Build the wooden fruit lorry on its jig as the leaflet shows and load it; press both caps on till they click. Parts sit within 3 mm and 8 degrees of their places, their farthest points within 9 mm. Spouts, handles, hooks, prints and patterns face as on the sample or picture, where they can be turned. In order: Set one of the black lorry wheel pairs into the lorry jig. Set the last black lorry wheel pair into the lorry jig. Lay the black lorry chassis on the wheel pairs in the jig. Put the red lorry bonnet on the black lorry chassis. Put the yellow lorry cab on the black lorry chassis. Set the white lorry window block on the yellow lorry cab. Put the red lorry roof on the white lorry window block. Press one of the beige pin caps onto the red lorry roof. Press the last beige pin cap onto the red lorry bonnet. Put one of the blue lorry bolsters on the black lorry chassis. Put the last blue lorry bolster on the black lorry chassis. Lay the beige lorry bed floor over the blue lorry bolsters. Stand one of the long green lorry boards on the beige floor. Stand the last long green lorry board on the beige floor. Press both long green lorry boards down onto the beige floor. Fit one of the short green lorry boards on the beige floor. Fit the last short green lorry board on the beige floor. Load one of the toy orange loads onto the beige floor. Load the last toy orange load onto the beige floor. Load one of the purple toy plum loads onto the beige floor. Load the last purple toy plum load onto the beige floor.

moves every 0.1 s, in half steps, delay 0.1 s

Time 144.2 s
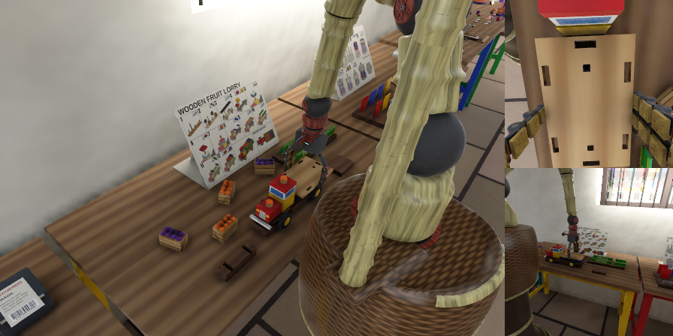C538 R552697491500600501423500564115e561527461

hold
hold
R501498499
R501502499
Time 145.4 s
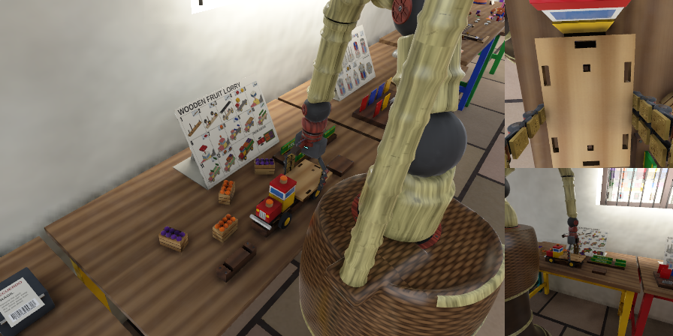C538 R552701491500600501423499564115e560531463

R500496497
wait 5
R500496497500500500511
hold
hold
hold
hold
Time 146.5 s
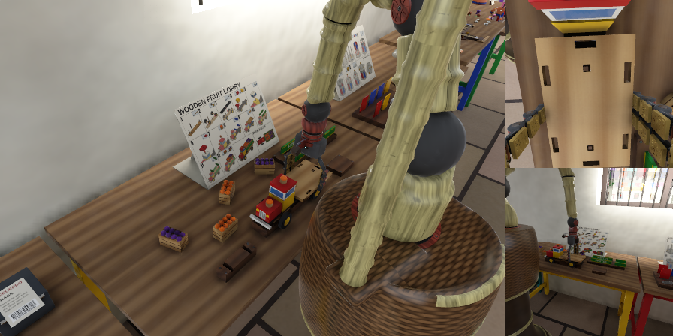C538 R552701491500600501423499564115e560531463

hold
hold
R500488500
R500474500500502500460
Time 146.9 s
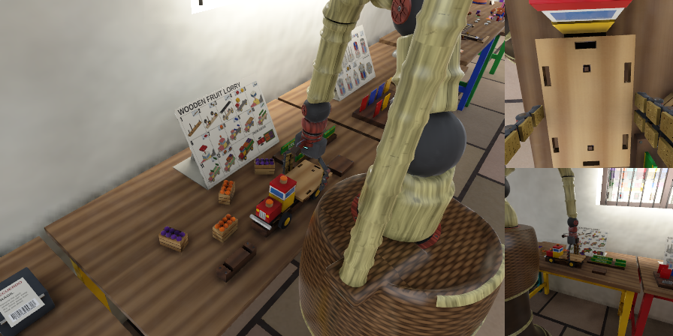C538 R552701491500600501423499564126e560531463

R501452504500502500460
R503434511500500500460
R503426538
R507430565
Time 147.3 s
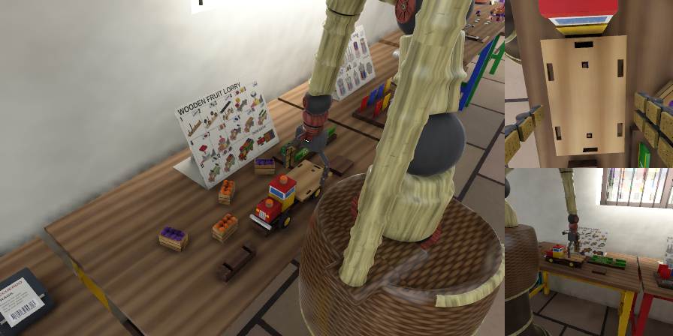C538 R552693492500600501423499564126e561524459

R510454595497500500460
R511478611497500500460
R511496616499500499460
R512504615500500500460
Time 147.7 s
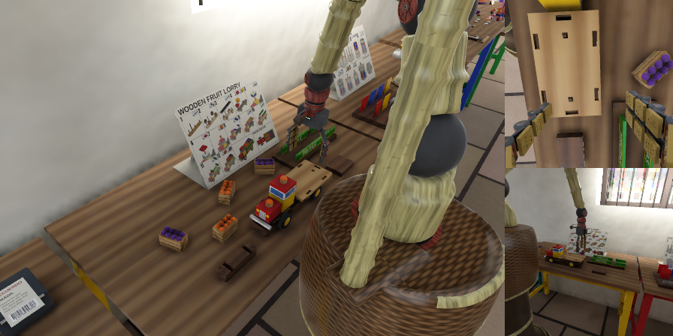C538 R554684509500600500423500564103e565522461

R511512611503500500460
R513520604503500500460
R508532584503500500462
R506542558
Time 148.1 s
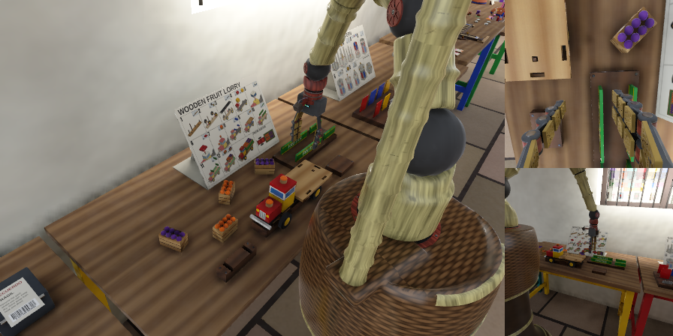C538 R556686532500600499423500564066e567532472

R502540528
R500526508
R499510496
R499500496
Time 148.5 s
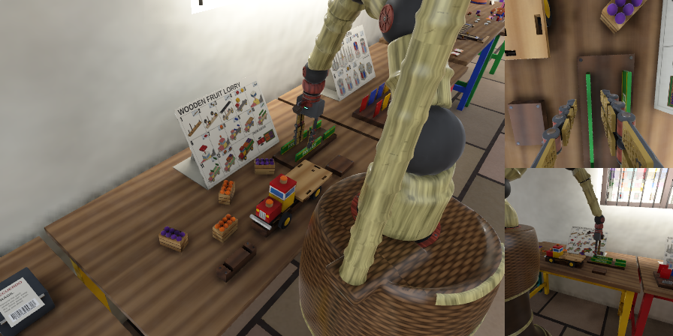C538 R557695541500600499423500564037e567541478

hold
R500498497
hold
R500502497
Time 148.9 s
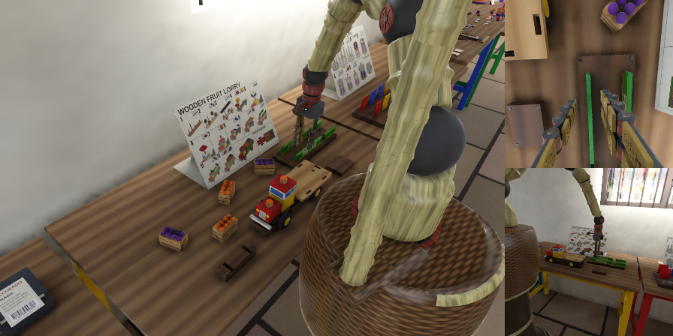C538 R557695540500600500423500564037e567541478

R497508497
R497522497
R497536497
R499542496
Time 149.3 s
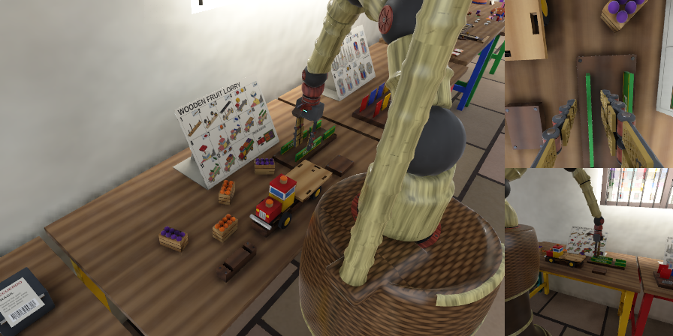C538 R557697541500600500423500564037e567543479

R499532496
R500518497500500500463
R500506497
R500500497
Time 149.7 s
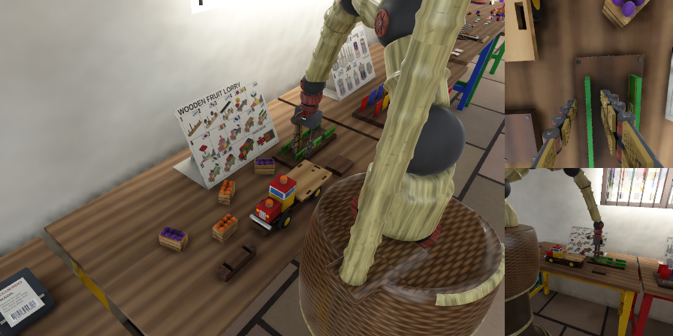C538 R557705540500600500423500564037e566549481

hold
hold
hold
hold
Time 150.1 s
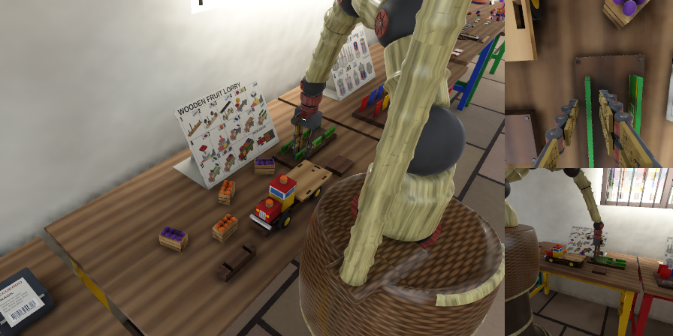C538 R557705540500600500423500564028e566549481

hold
hold
hold
R500486497
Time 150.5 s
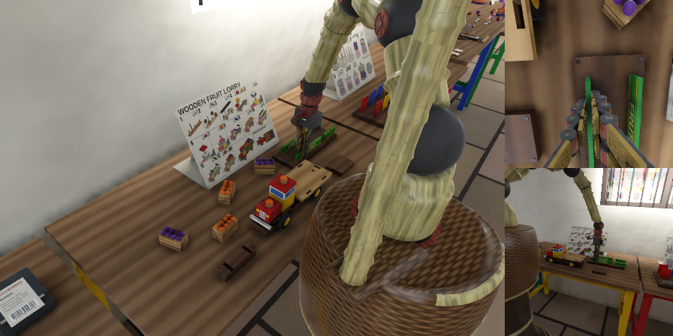C538 R557705540500600500423500564007e566549481

R499474496
R493452487
R485440473
R469436447
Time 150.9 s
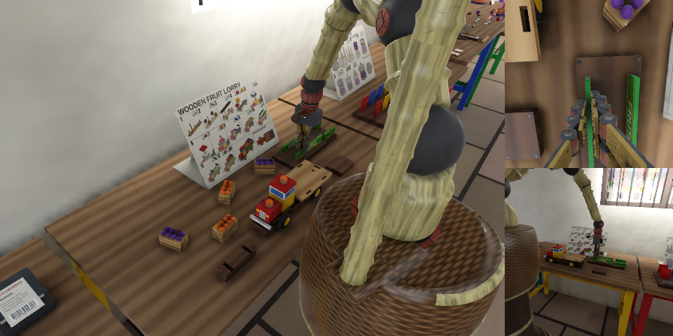C538 R556701540500600500423500564006e566545480

R453446421
R445458404
R445468398
R452472394
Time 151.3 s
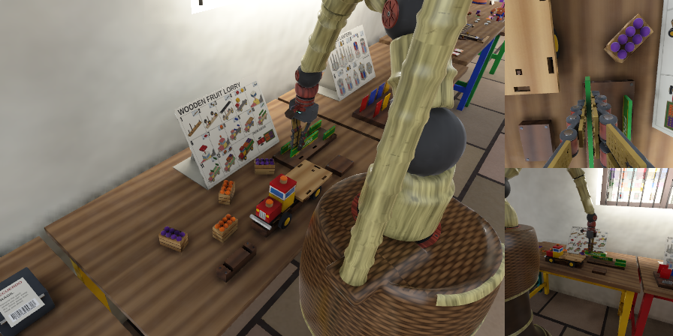C538 R548691526500600501423500564006e561533470

R458472391
R463472391
R469476394
R474486409
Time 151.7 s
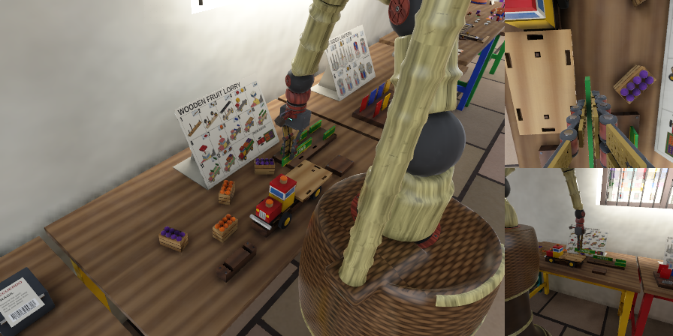C538 R539686505500600501423500564006e555523459

R481496425
R487508454
R495514477
R500510494
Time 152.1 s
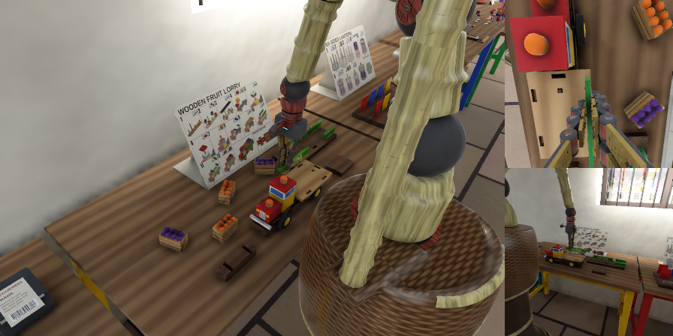C538 R535685490500600500423500564006e552519452

R503502500
hold
hold
hold
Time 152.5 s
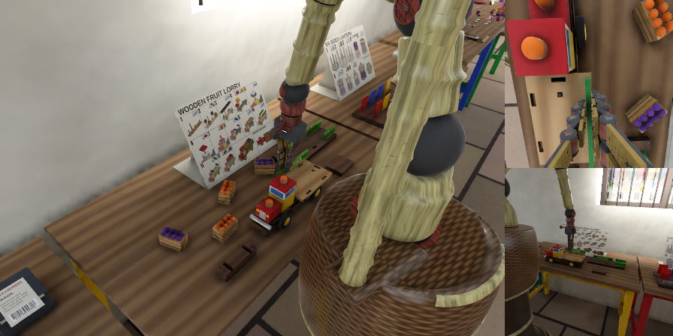C538 R535686489500600500423500564006e551520453

hold
hold
hold
R503496500
hold
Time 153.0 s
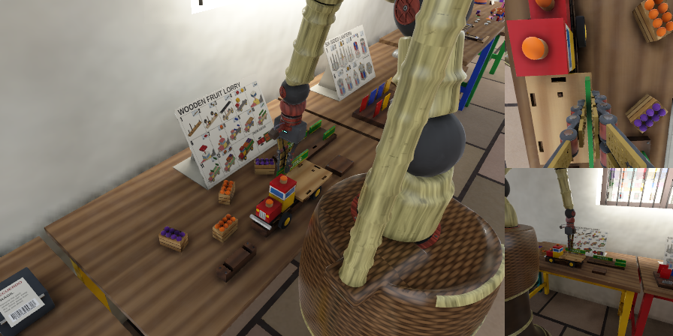C538 R535686489500600500423500564006e551520453

hold
R501498499
hold
R501500499
R503504497
R504508499500498500500
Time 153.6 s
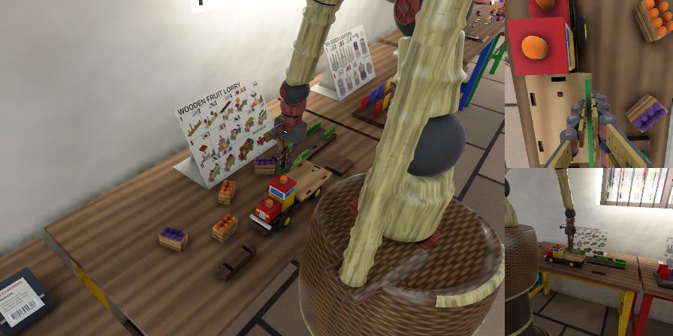C538 R535686489500600500423500564006e551520453

R504508499
R503508500
R501508499
R501506499
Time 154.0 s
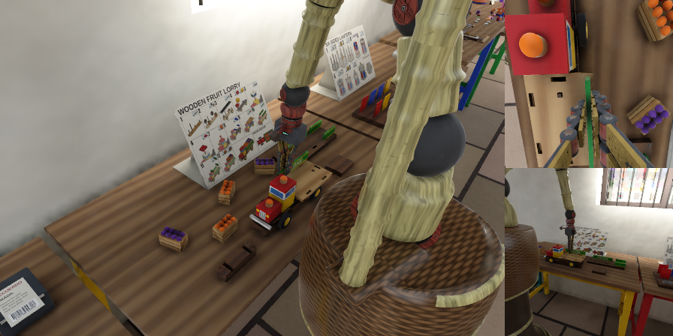C538 R535689489500600500423500563006e551522454

hold
hold
R497498500494500494500
R496496501489500488511
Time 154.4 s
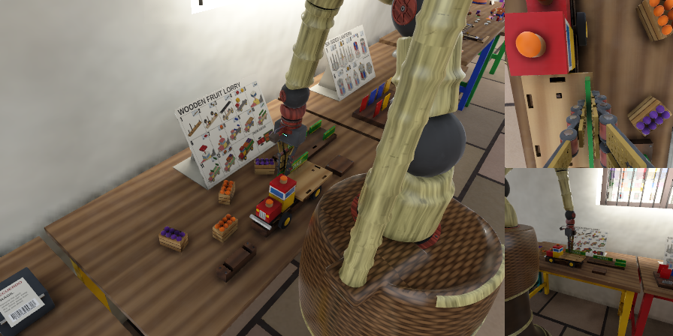C538 R535689489500600500423500563006e551522455

R496496501490500490500
hold
hold
R503496497
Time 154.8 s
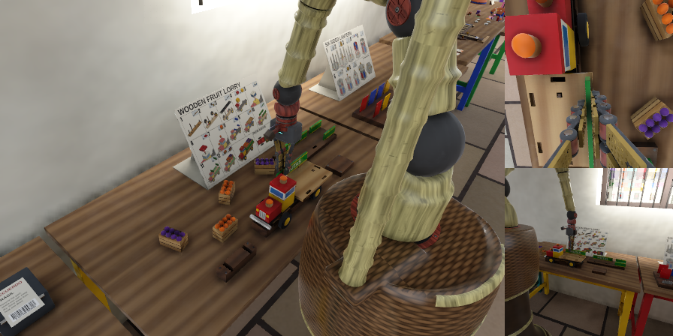C538 R534689490506600494423509563006e548524456

hold
R501494499
R501486499
R501476499500500500520
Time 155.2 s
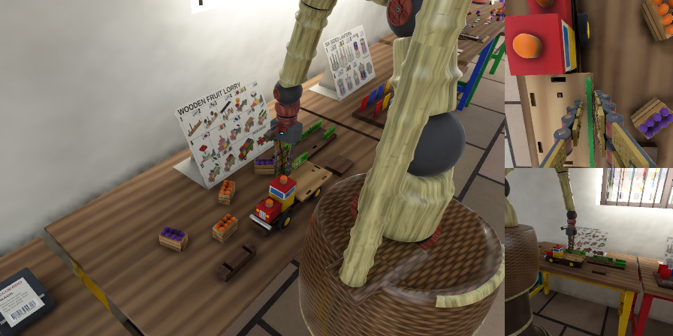C538 R534689490506600495423508563017e548524456

R503466503
R504462513
R507470540
R509482568
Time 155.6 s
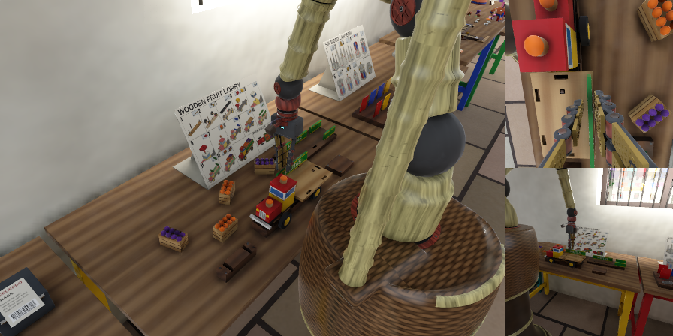C538 R535684491506600495423508563017e550520453

R514494597501500501500
R518500618503500503500
R521506629504500504500
R522508634507502504500
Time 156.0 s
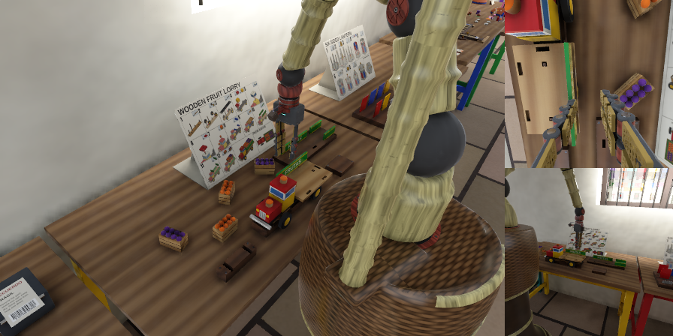C538 R537682508505600495423507563037e553523460

R520508632507502504500
R521506629507500504500
R517508616507500504500
R514514597
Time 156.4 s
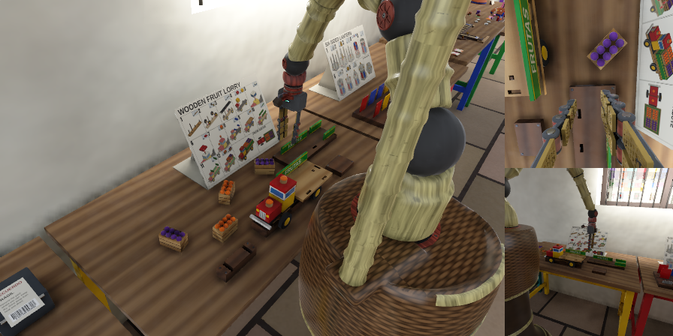C538 R541684536502600497423503564037e558534472

R511532564
R506546538
R502544514
R500528503
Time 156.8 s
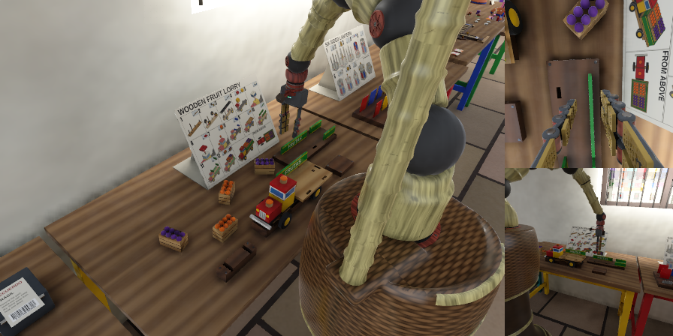C538 R543691551500600499423501564037e560545480

R499512496
hold
hold
R500496497
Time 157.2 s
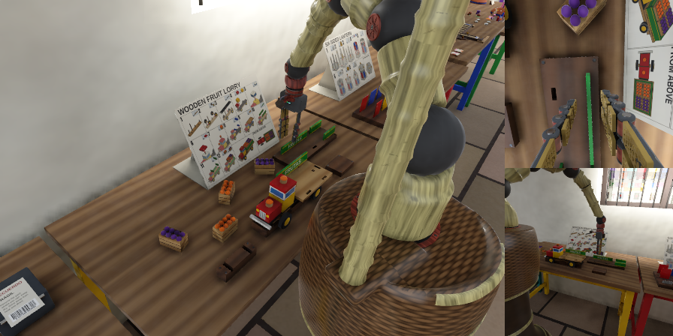C538 R543695552500600500423501564037e559549482

hold
hold
hold
R499494496
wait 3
